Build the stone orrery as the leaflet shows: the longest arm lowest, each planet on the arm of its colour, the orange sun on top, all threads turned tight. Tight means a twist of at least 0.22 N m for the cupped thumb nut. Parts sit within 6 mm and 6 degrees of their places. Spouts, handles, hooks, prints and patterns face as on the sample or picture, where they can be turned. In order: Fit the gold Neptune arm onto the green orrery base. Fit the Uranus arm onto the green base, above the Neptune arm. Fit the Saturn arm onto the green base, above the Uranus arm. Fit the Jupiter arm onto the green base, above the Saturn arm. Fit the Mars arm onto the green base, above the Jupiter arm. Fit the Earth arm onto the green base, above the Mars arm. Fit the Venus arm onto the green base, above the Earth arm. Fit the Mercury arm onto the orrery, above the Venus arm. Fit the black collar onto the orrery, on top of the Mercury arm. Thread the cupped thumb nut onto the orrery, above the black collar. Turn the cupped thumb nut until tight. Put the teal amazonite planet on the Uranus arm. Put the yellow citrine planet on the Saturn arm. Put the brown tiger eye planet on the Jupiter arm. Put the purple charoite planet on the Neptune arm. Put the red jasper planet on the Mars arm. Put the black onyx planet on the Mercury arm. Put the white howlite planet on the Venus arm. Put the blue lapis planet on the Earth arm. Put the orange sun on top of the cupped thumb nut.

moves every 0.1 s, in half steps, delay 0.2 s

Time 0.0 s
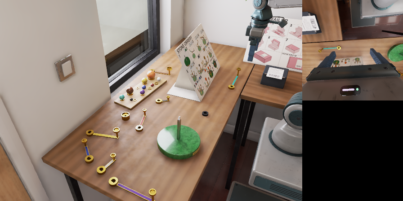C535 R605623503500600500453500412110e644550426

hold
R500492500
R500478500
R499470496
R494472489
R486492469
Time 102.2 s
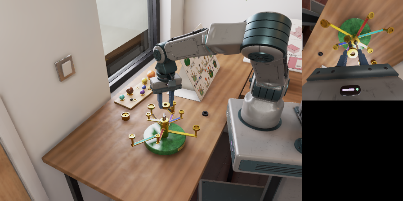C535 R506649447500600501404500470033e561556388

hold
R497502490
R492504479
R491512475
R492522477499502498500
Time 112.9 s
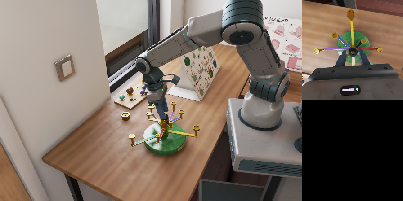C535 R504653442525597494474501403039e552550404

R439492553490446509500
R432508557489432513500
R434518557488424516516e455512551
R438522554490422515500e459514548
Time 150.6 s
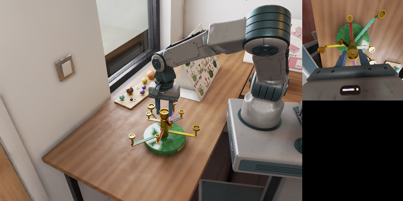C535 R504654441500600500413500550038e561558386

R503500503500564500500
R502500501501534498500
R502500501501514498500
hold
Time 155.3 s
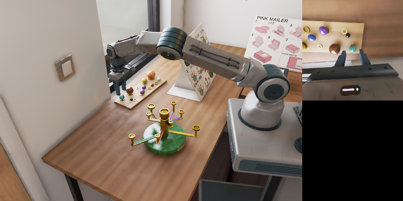C535 R452679514501600500452500412042e512590458

R500510500
R500504500
hold
R500500500500500500460
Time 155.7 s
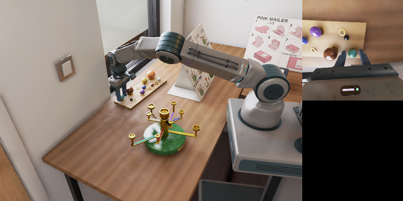C535 R452685514501600500452500412042e511592459

R500498500500500500460
R500498500500500500460
R500500500500500500490
R500500500500500500490
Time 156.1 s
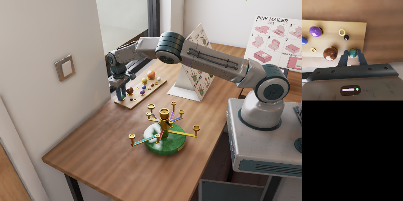C535 R452685514501600500452500412026e511592459

R500500500500500500490
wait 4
R502486499
R501470498
R503444489500498500500e509468481
R506426474500494500500e514454467
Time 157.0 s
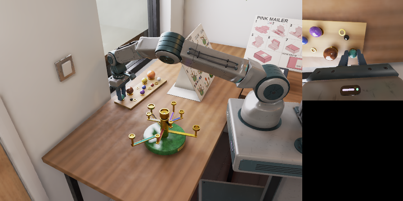C535 R452683514501600500452500412026e512590458

R512418445500490500500
R520422418500486500500
R523436397500482500500
R526452388499480498500
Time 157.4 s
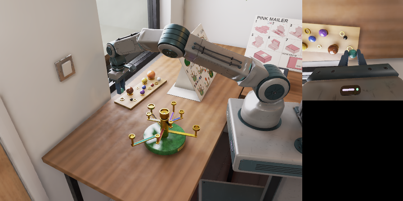C535 R454668505500600500457500410026e517576448

R527464383499478498500e543444420
R527472381500476500500
R528480377500474500500
R528486379499476498500
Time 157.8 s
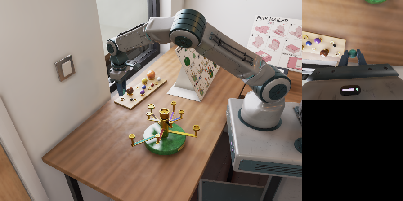C535 R459658481500600500471500404026e526563432

R526492379499476498500
R526496379499478498500e544474441
R528500379500480500500e544480441
R527504381500482500500e542484448
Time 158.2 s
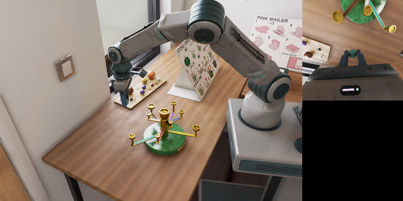C535 R465655455500600500489500401026e537555419

R524508394500486500500e534490456
R520512410500490500500
R515516438
R507514465
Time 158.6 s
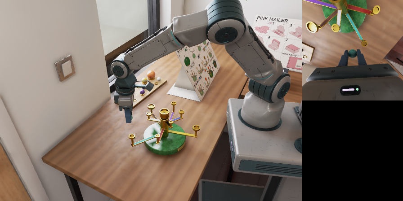C535 R471656431500600501501501400026e544553409

R503508487
R501502496
R500500500498500501500
hold
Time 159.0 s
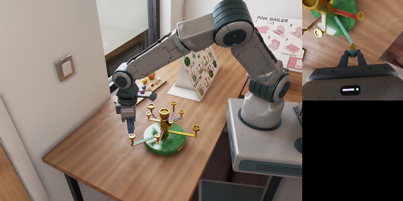C535 R473659424500600501502501400026e545553407

hold
R500510500
R500522500
R498530501
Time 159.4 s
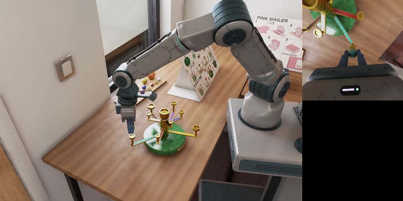C535 R472659424500600500502500400026e545553407

R498528501
R500522500
R502514499
R500506500
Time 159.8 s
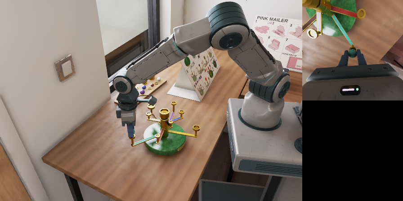C535 R472665424500600500502500400026e542556407

hold
hold
hold
R500500500500500500512
hold
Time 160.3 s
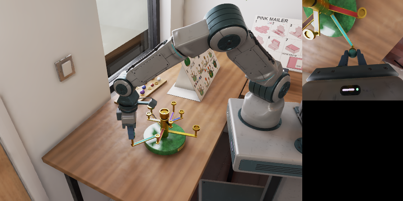C535 R472666424500600500502500400026e542556407

hold
hold
R501494502
R501482502
R501462504
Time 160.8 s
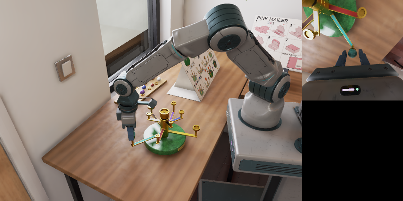C535 R472666424500600500502500400038e542556407

R501440510e524478506
R503434536500504500500
R506442571500512500500
R506460602500520500510
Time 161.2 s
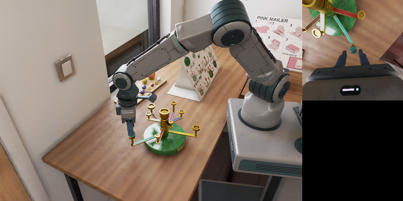C535 R472656426500600500502500400038e546552409

R507478620499524498500
R508490624499530498500e478502541
R508496626500534500500e473508538
R508502626502538499500e468512542
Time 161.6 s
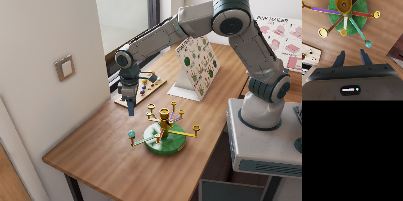C535 R474649448500600500487500401048e544549418

R509506628502540499500e462518545
R508510626500542500500e459524548
R508512624500544500500
R508516624500544500500
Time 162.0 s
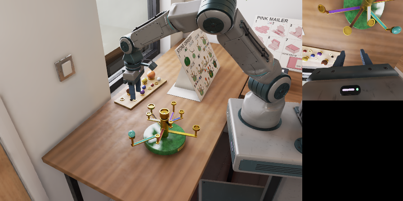C535 R475649475501600500459500409048e536553428

R508520626500542500500
R508520624502542501500e457542565
R508522624502542501500e460548566
R509526622500540500500e464552576
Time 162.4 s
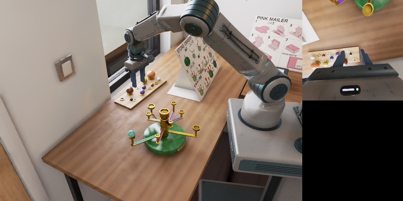C535 R477653502501600500432500426048e527561442

R509528622500536500500e470554584
R507532620500532500500e475558587
R506536618501528502500e483562591
R506540608502524501500
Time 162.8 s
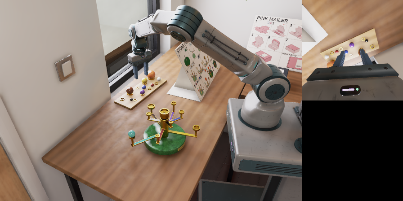C535 R478659528501600500414501449048e520573460

R508542593502516499500
R505538565500510500500
R504532538
R500522516
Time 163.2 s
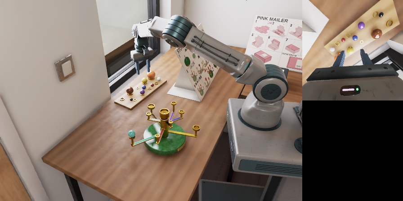C535 R480667550501600500407501462048e519585477

hold
hold
hold
hold
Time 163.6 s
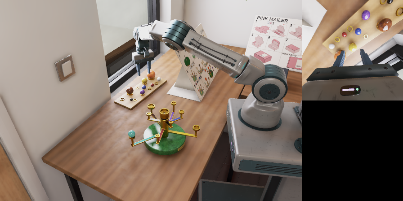C535 R480671553501600500407501463048e519588479

hold
R500514500
R500530500
R500548500
R500556500
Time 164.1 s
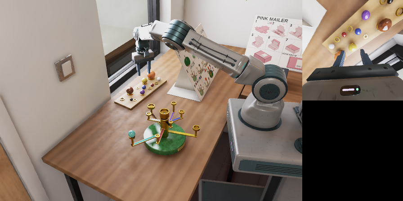C535 R480673553501600500407501463048e518589479

R500546500
R502528499
R502512499e497508495
Re497506495
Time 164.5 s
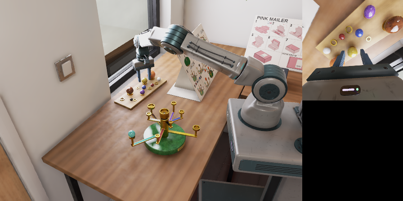C535 R480683553501600500407501463048e517593481

hold
hold
R500500500500500500460
R500500500500500500460
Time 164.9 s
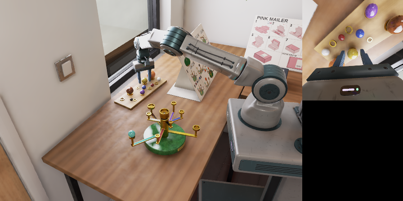C535 R480684553501600500407501463048e517594480

R500500500500500500460
hold
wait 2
R500486500
R502470493
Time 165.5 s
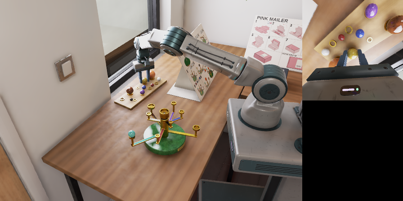C535 R480684553501600500407501463033e517594480

R514454465
R526448433500496500500
R536446408501488498500
R544450391501478496500e517414400
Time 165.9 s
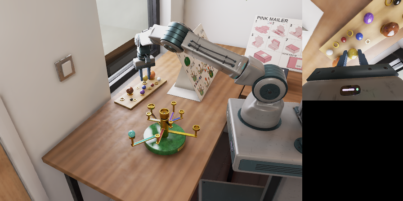C535 R483676547500600500407500462033e518584473

R550454383499468496500e529414399
R551458381498460494500
R553462381498454492500
R553464381498450492500
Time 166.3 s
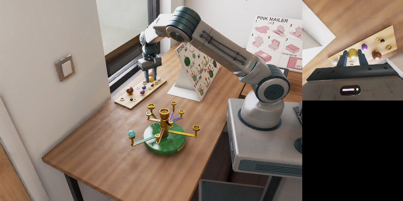C535 R493666523502600501418502443033e524565452

R553466381497446490500
R553468381497444490500e574436427
R553470381497442490500e580440434
R555472380496442491500e590442448
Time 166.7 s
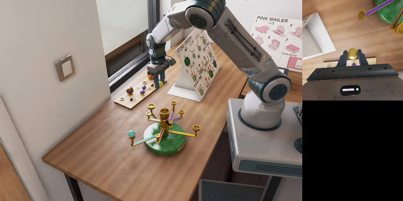C535 R504659497507600502445505416033e539550436

R556476382494444491500e595446461
R556478382494446491500e598452470
R556482382496450491500
R556486382496454493500
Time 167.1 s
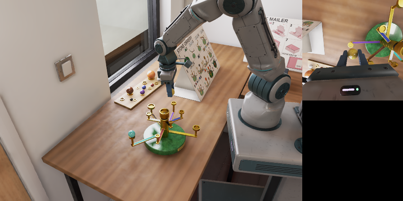C535 R516653472512599502484504401033e559538427

R556492382494460493500
R556496384494468493500
R553504395495478495500
R545512412497488497500
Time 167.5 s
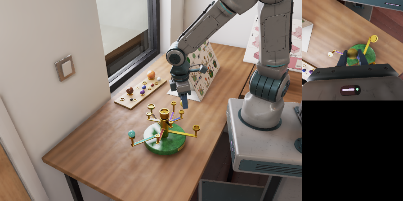C535 R529652447516599504514501401033e578531428

R530518440
R516520465500498500500
R507512486
hold
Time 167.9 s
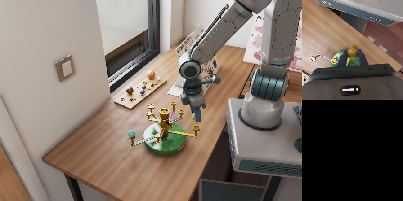C535 R536655433517598504520500402033e582530427

R500500500
hold
R500502500
R500510500
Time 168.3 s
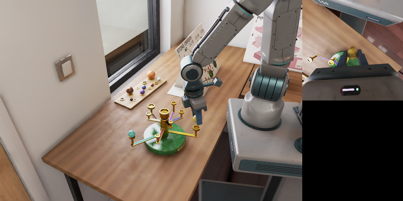C535 R536656432517598504520500402033e582530427

R500522500
R498530499e474514463
R498528501
R500522500
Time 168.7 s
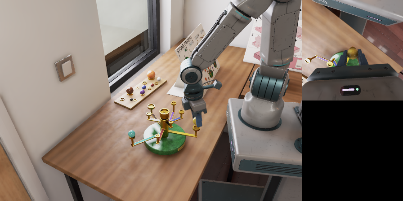C535 R536660432517598504520500402033e578532422

R500514500
R500508500
R500502500
hold
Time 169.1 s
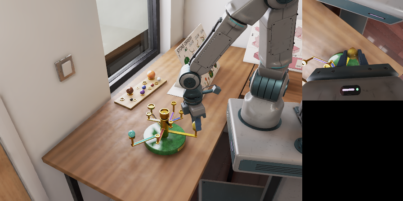C535 R536663432517598504520500402033e575533419

hold
R500502500500500500512
hold
hold
hold
